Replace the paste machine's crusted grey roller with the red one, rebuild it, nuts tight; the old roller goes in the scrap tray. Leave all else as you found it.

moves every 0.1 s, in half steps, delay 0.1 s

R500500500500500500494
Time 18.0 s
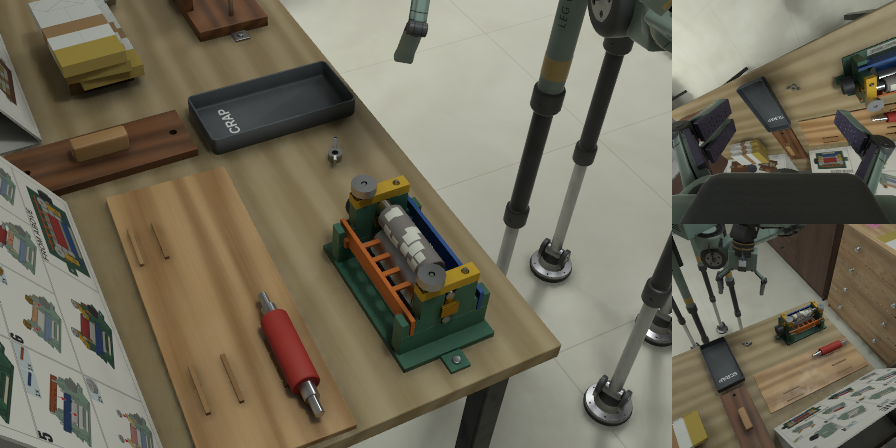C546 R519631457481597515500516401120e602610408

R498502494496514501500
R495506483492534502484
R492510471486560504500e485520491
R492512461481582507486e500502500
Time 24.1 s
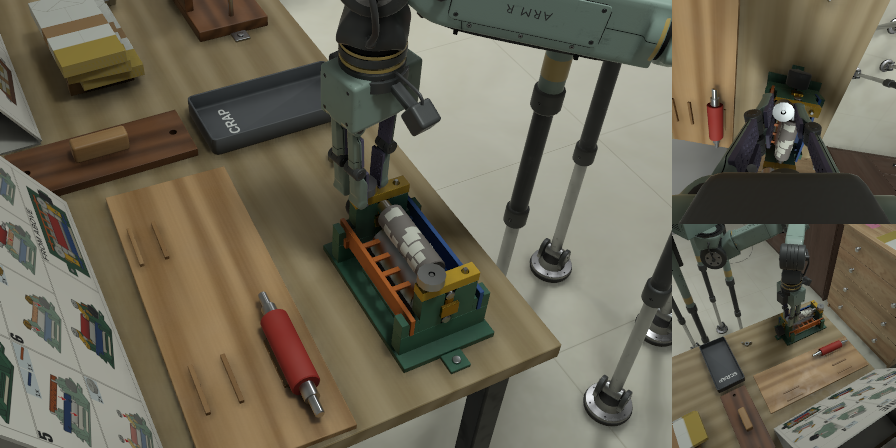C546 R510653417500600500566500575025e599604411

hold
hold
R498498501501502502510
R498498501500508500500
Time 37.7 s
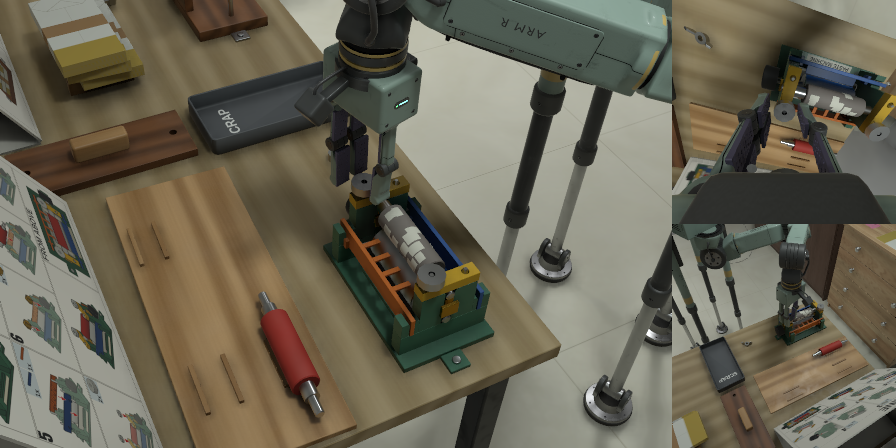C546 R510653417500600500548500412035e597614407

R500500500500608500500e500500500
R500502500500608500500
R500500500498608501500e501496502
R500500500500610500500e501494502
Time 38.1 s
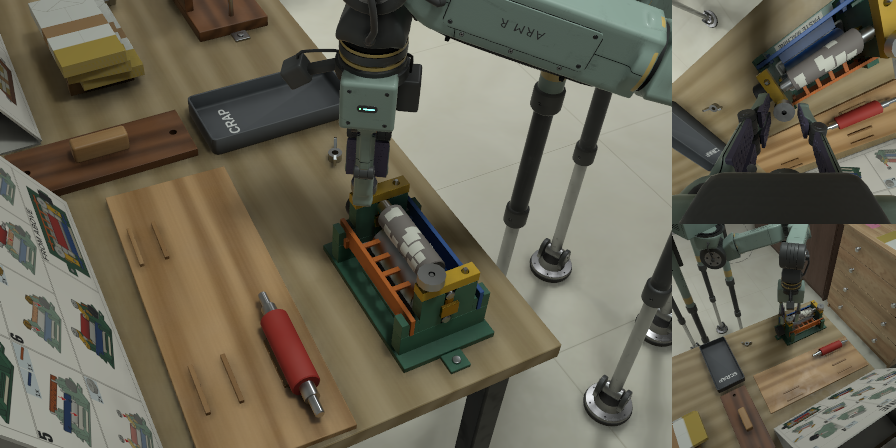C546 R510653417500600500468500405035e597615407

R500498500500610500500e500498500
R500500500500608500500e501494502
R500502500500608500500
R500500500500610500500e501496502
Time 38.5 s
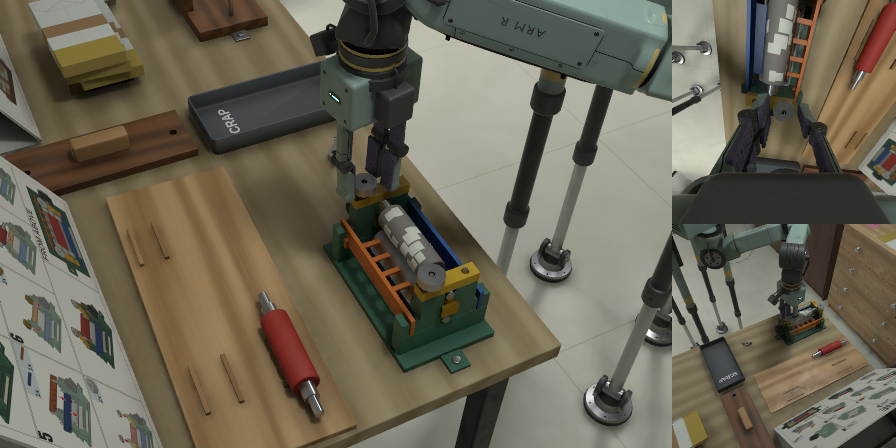C546 R510653417500600500409500458035e597614407

R500500500500612500500
R500498500500608500500e498504499
R500500500500610500500e501494502
R500500500500610500500
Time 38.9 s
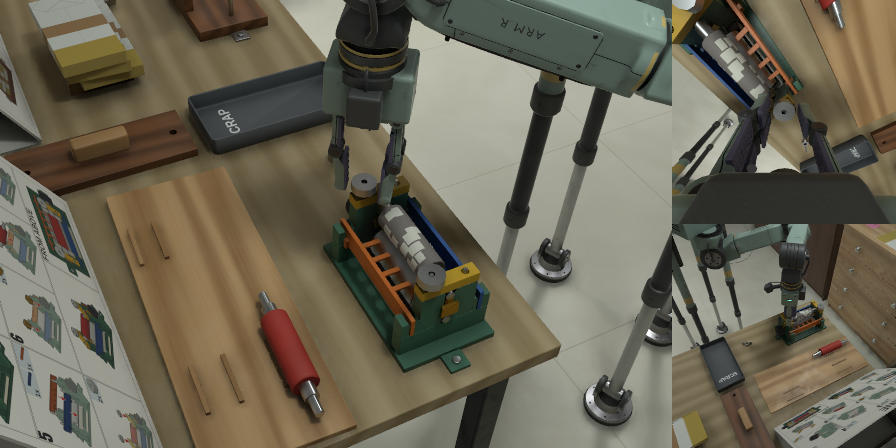C546 R510653417500600500408500539035e597614407

R500500500500610500500e501494502
R500502500500608500500
R500500500498600501485e497510497
R500500500500556500500
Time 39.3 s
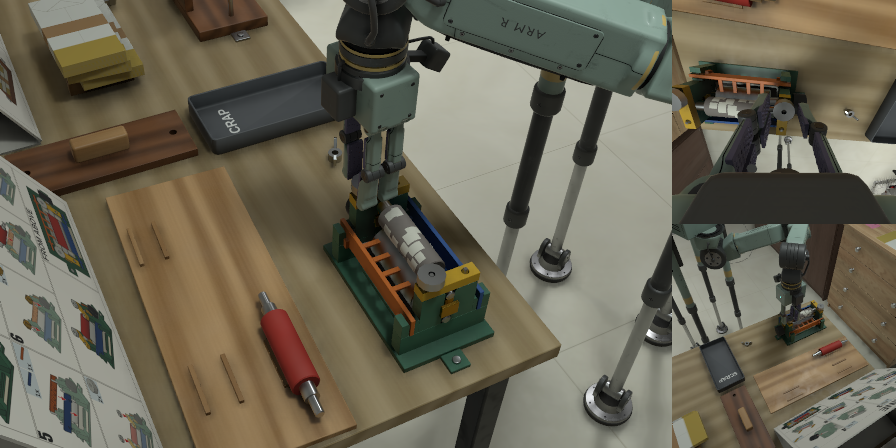C546 R510653417500600500464500593035e596615406

R500500500500502500500
R500500500500448500500
R499500498500408500500
R500500500500392500500
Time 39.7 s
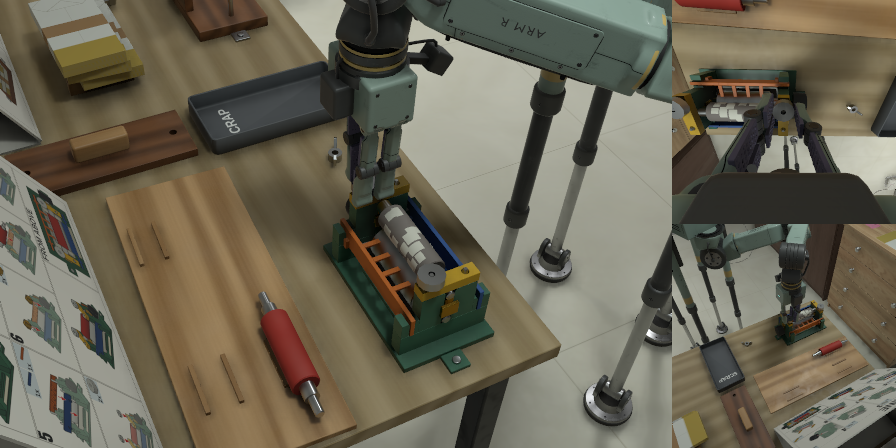C546 R510653417500600500439500579025e597613407

R500500500500388500500
R500500500500390500500
R502500499500392500500
R502500499500390500500e502488506
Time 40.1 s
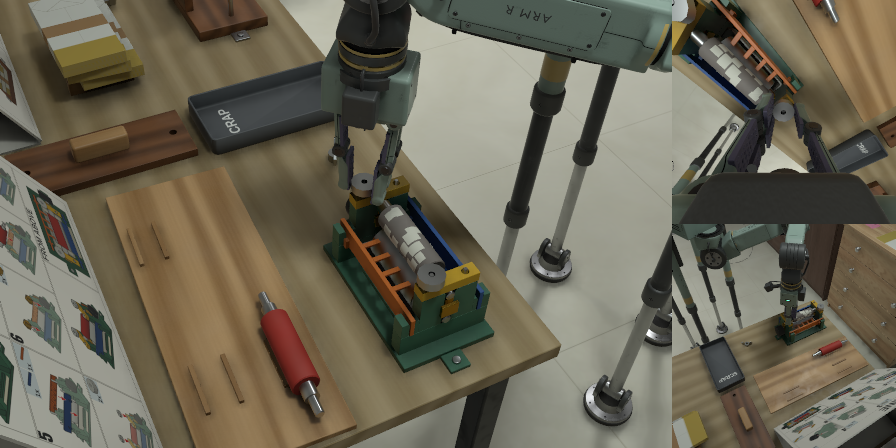C546 R509653417500600500400500507025e599605410

R502500499500392500500e500498500
R502500499500392500500e499504498
R502500499500392500500e500500500
R502500499500390500500e499504498
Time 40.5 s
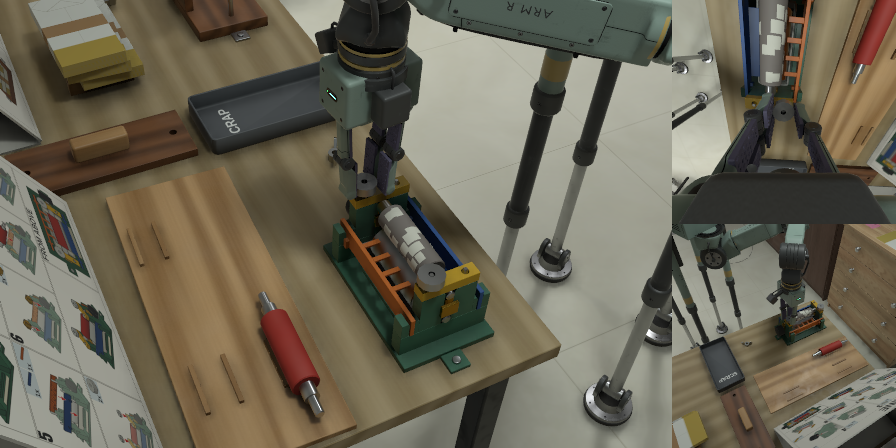C546 R509653417500600500427500432025e599605410

R502500501500390500500
R501500502500392500500e500500500
R501500502500390500500e500502500
R501500502500392500500e499506498
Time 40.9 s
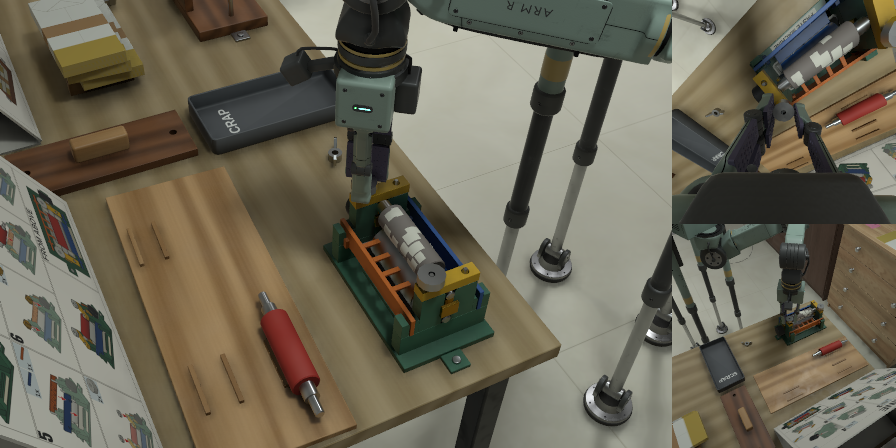C546 R510653417500600500500500400025e599605410

R501500502500390500500e502500499
R501500502500392500500e499508496
R501500502500390500500
R501500502500390500500e499504498
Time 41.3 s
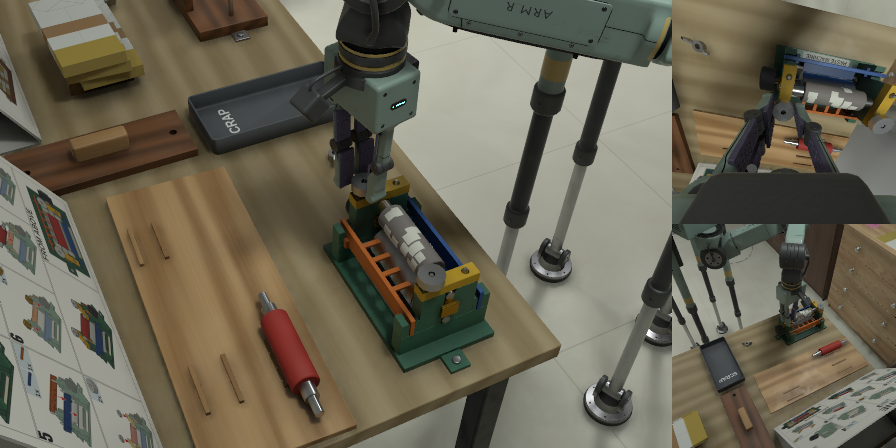C546 R510653417500600500574500433025e599605410

R501500502500390500500
R499500502501390502500e500500500
R498500501500390500500e500502500
R498500501500392500500e499506498
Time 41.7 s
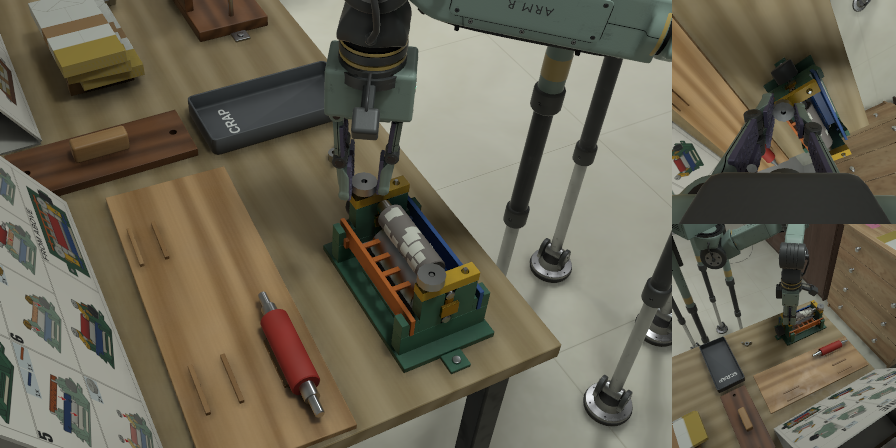C546 R510653417500600500599500510025e599605410

R498500501501392502500e502502499
R498500501501392502500
R498500501500398500500e504482507
R498500501500436500500
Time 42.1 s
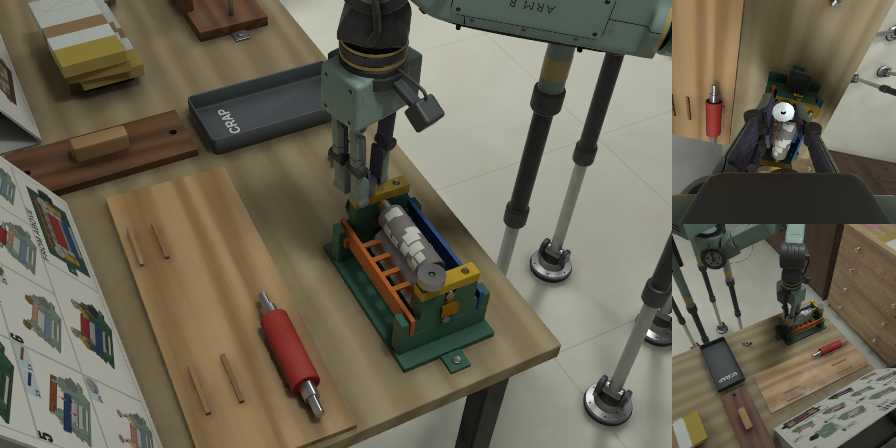C546 R510652417500600500563500578025e599603411

Re499504498
hold
R500500500500500500500
hold
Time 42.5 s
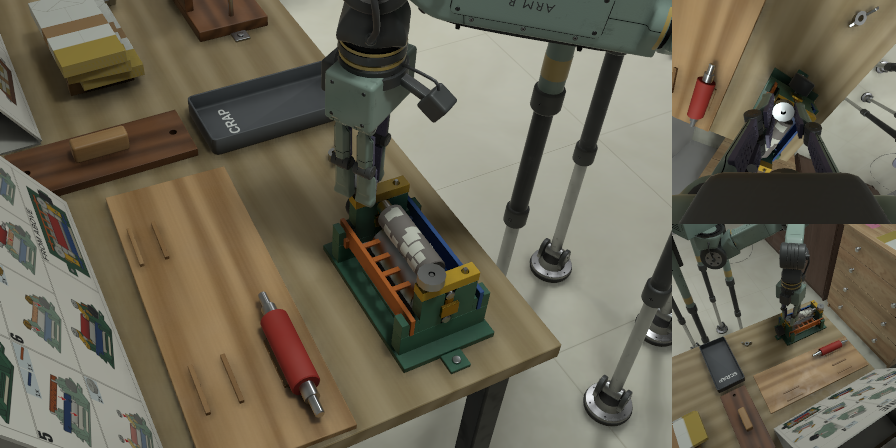C546 R510652417500600500554500584025e599603411

R500500500500502500510
R500500500500508500509
R498500501500522500500
R500500500500556500500
R500500500500590500500
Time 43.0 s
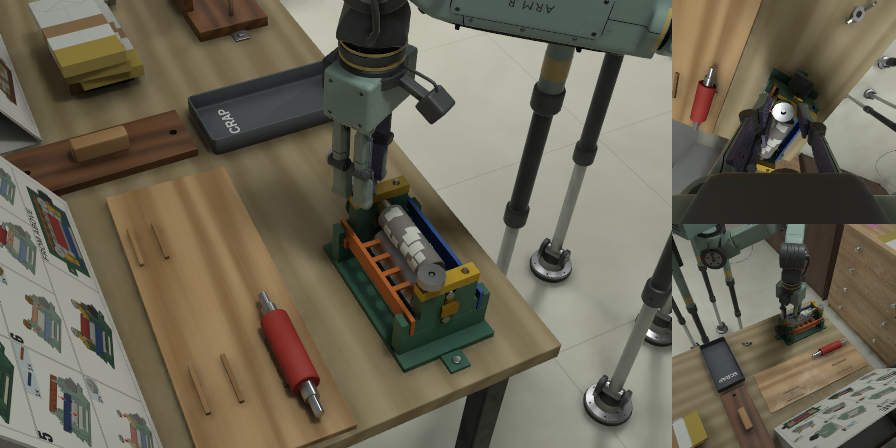C546 R510652417500600500565500576034e599605410

R499500498500606500500
R500500500500610500500
R500500500500608500500e490538486
R500500500500610500500
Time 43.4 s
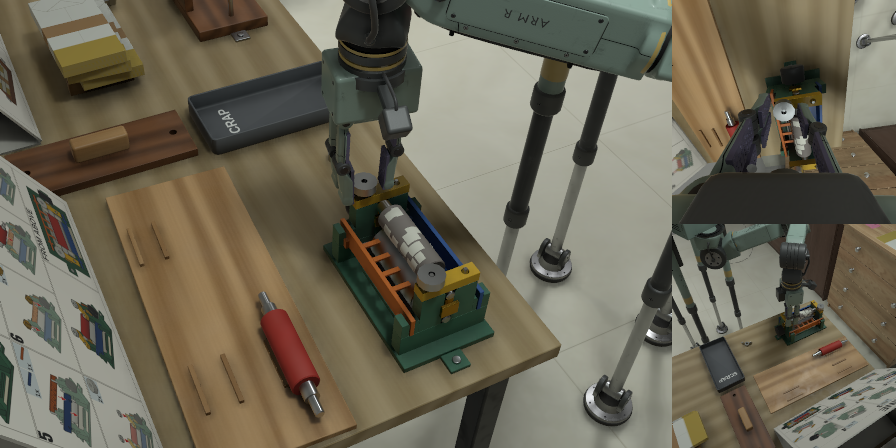C546 R510652417500600500600500507034e597612407

R500502500500610500500e498506499
R500500500500608500500
R500498500500610500500e503490503
R500500500500610500500
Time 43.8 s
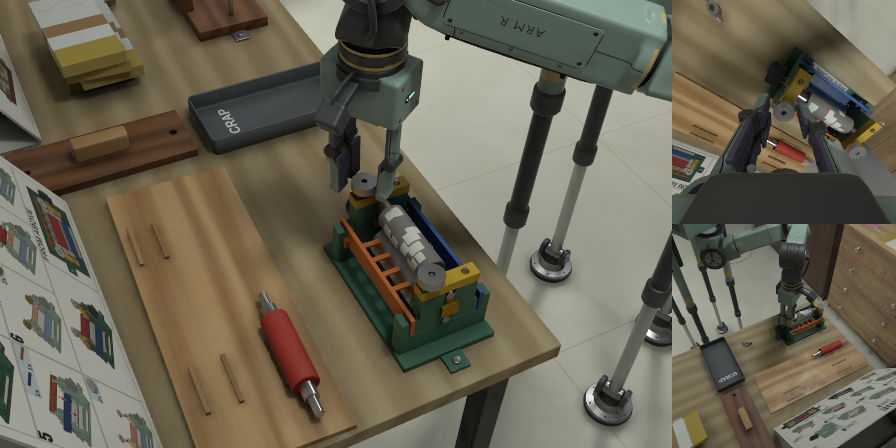C546 R510652417500600500572500431034e597614407

R500500500500608500500e497510497
R500502500500608500500e504496501
R500502500500610500500
R500498500500608500500e501496502
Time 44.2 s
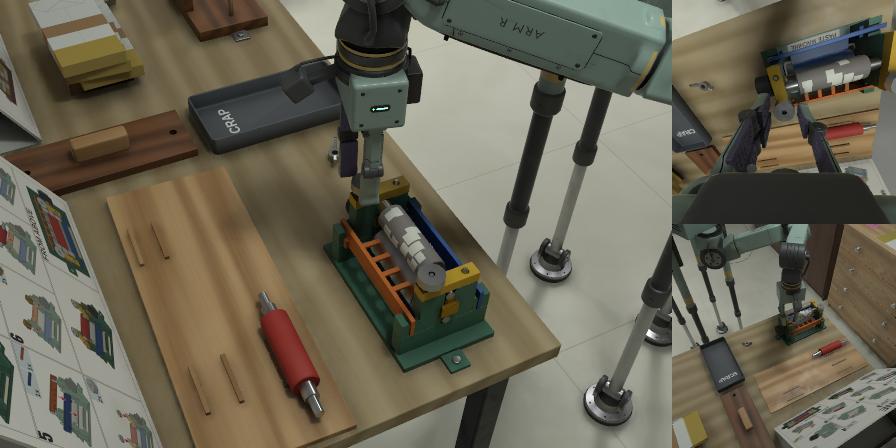C546 R510653417500600500498500400034e596615407

R498500499500608500500e502496501
R500500500500608500500e502496501
R500500500500610500500e502500499
R500500500500610500500e499504498
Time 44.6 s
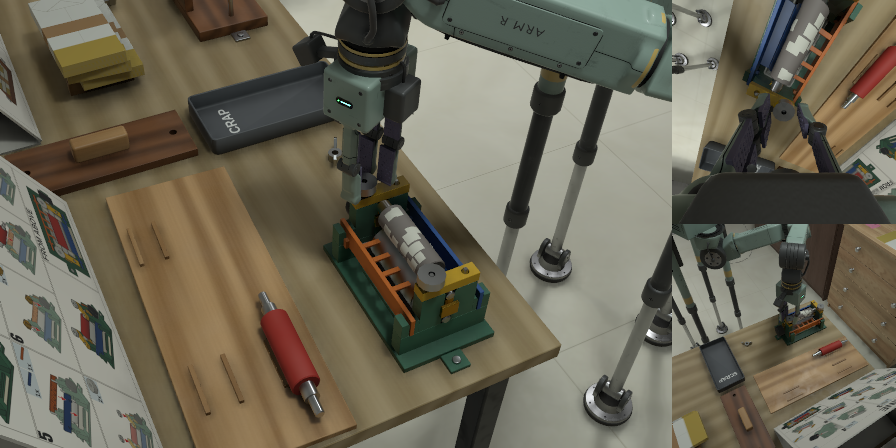C546 R510653417500600500425500434034e597614407

R500500500500608500500e501494502
R500500500500610500500
R500500500500608500500e499506498
R500500500500602500481e501494502
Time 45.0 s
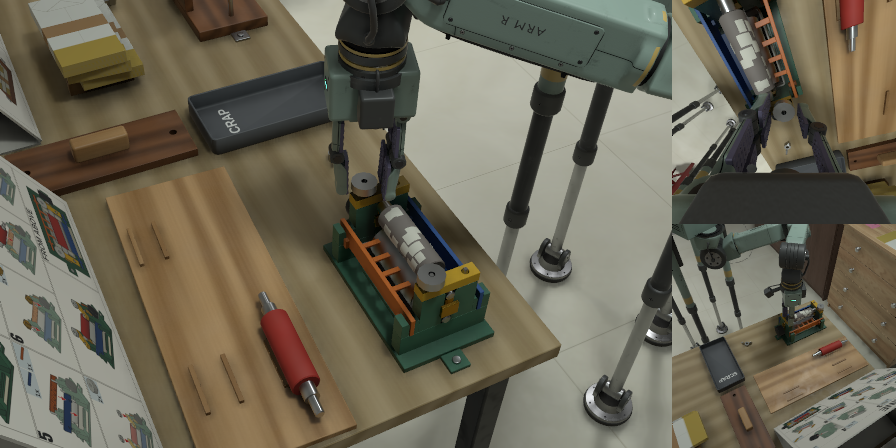C546 R510652417500600500401500511034e597614407

R500500500500554500500
R500500500500502500500
R500500500500448500500
R502500499500408500500
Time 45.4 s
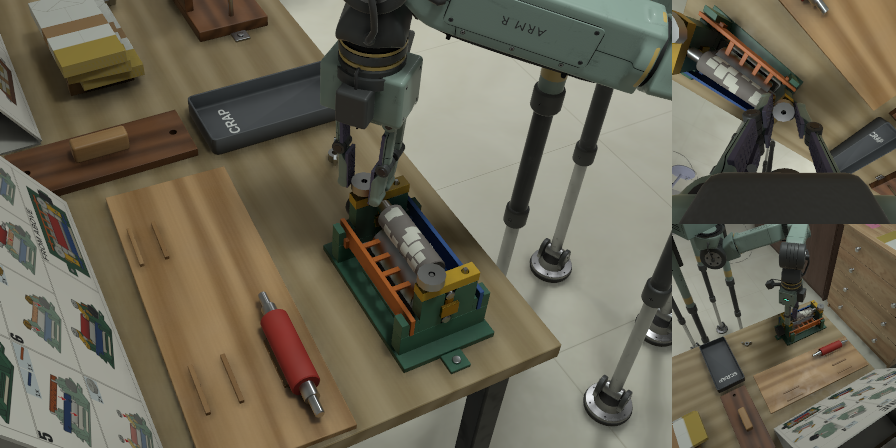C546 R509652417500600500407500536026e597612407

R502500499500394500500
R502500499499388498500
R502500499500390500500e504478509
R502500499500390500500e501490504
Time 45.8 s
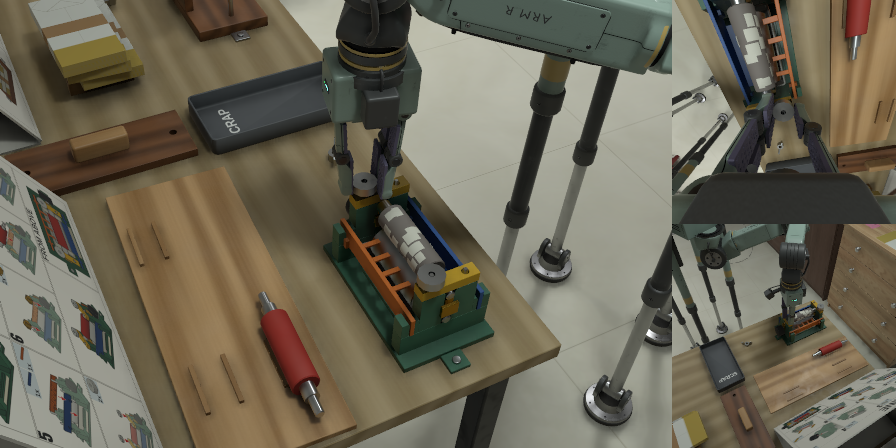C546 R509652417500600500409500458025e599606410

R502500501500390500500e498500501
R502500501500388500500e500500500
R501500502502388499500e501492504
R501500502500388500500e501496502
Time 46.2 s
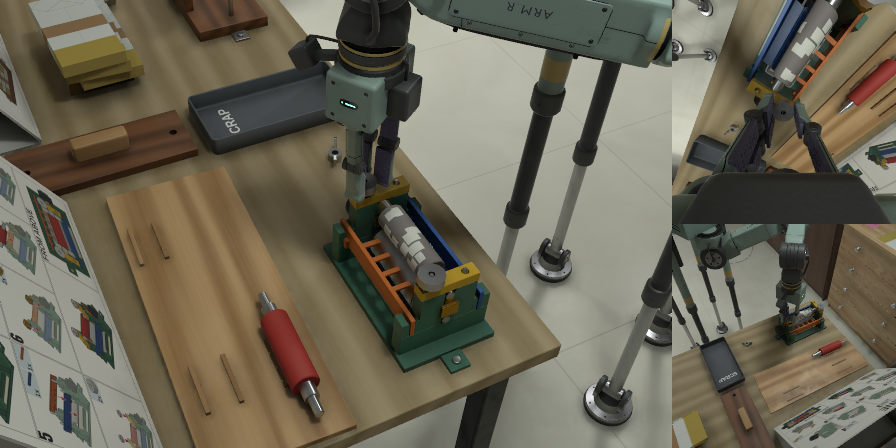C546 R510652417500600500469500405025e599605410

R501500502500390500500e500498500
R501500502502392499500e499504498
R501500502500392500500e500500500
R501500502500390500500e499504498
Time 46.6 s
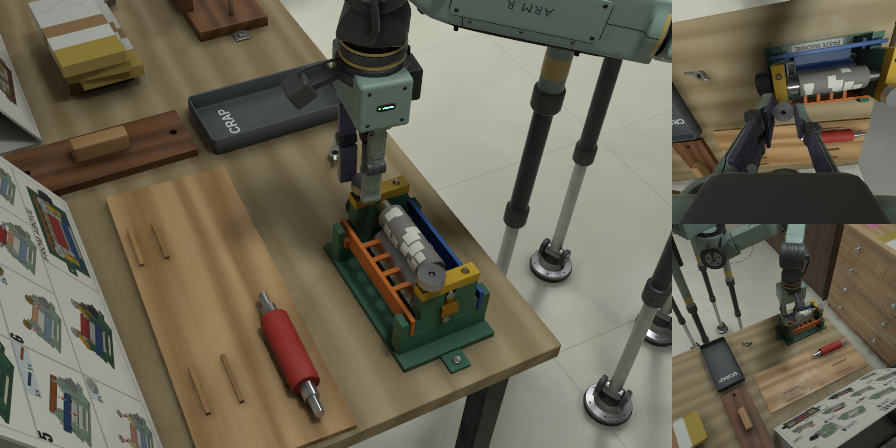C546 R510652417500600500550500413025e599605410

R501498502501390502500e500500500
R499498502501390502500e499504498
R499496502500392500500e500500500
R498496501501390502500e499504498
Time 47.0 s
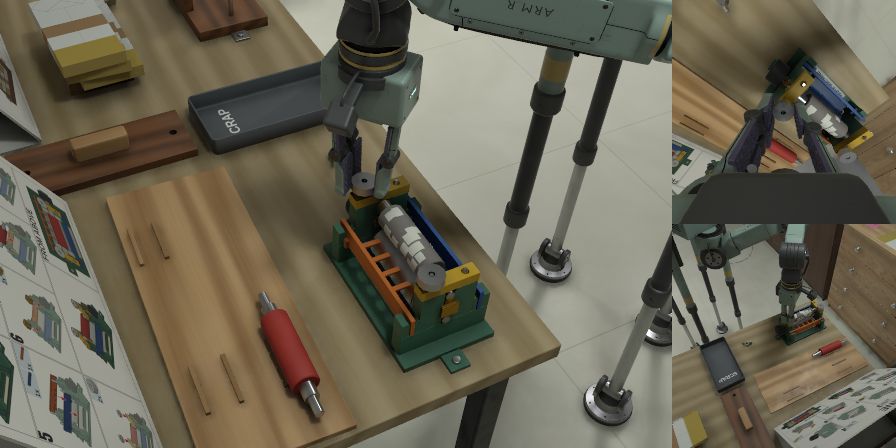C546 R510652417500600500598500478025e599605410

R498496501501392502500e501498502
R498494501500390500500e500500500
R498494501501390502500
R498492501501398502500e505474511
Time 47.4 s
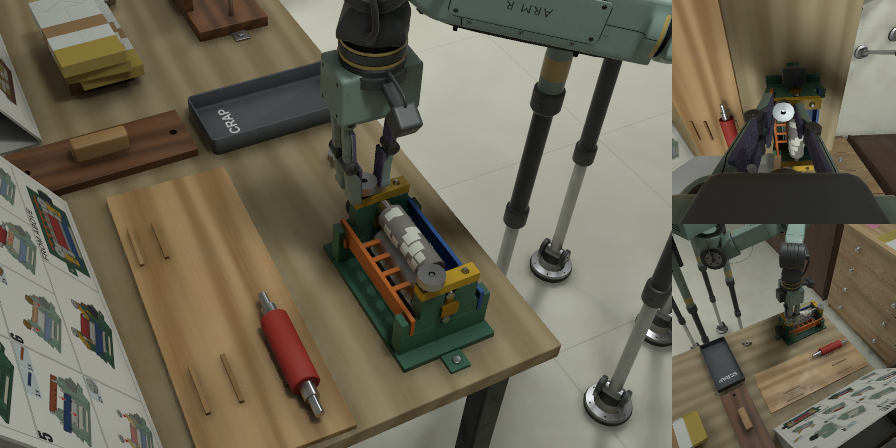C546 R510652417500600500582500557025e599604410

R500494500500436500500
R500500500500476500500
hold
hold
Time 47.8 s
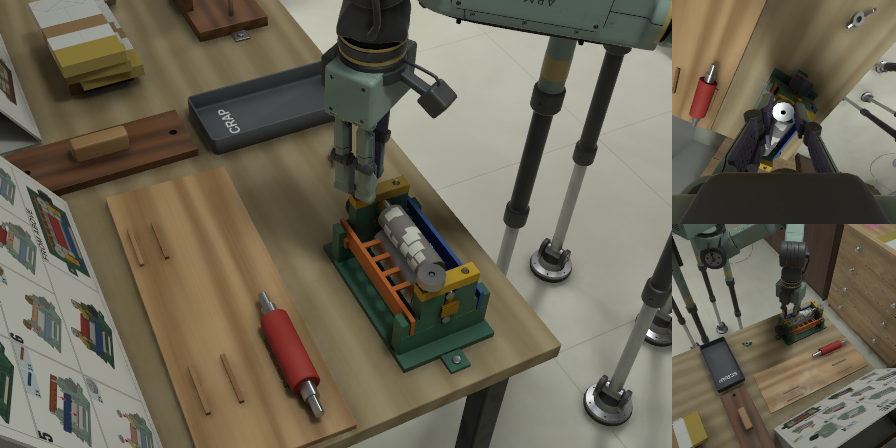C546 R510651417500600500554500584025e599602412

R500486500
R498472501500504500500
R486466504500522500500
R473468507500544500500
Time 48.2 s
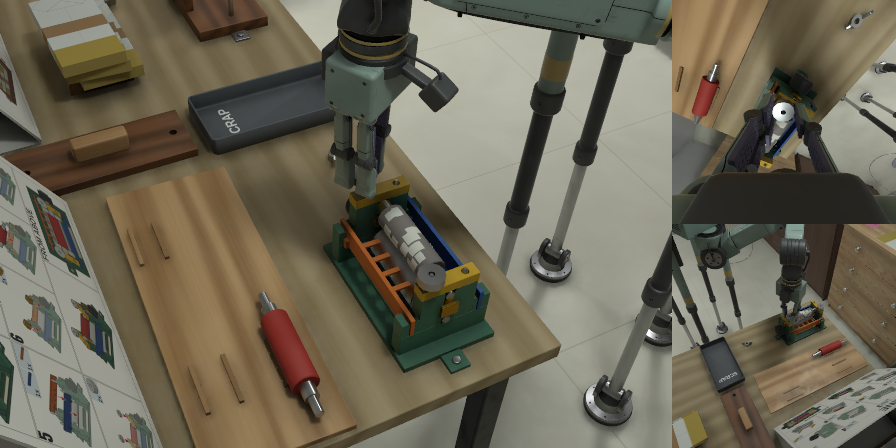C546 R509647417500600500557500582026e598600412

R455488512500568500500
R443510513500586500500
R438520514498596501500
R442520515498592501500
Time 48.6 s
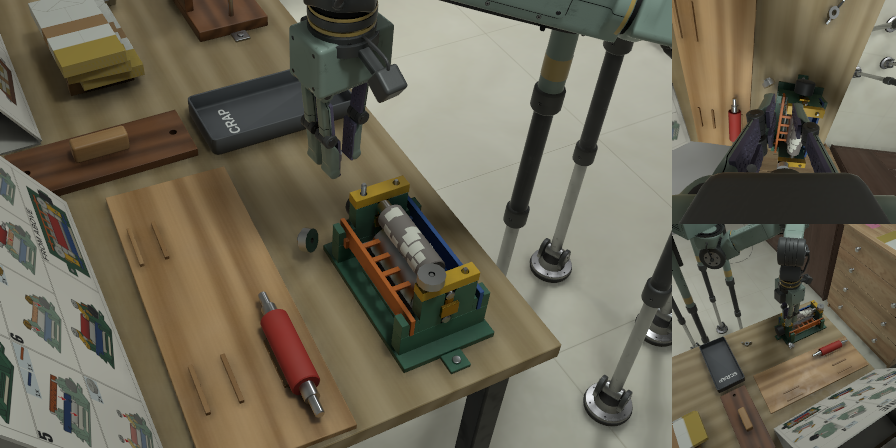C546 R499646419500600501591500540015e585605411

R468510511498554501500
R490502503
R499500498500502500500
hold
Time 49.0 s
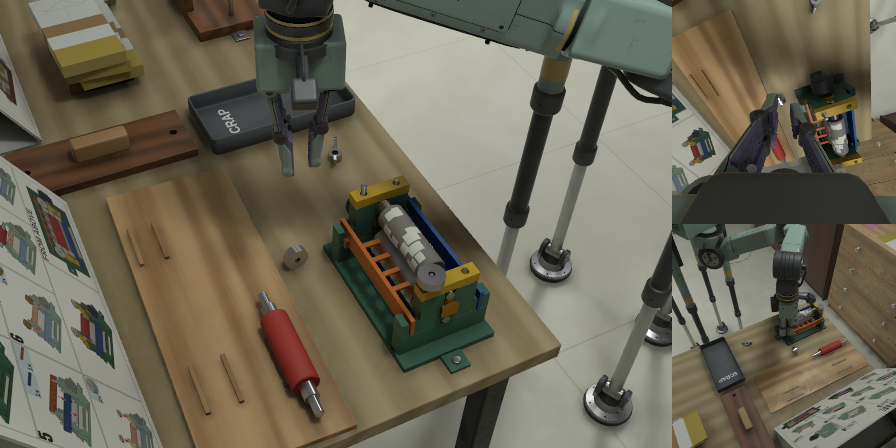C546 R493648421500600500600500508015e580607411

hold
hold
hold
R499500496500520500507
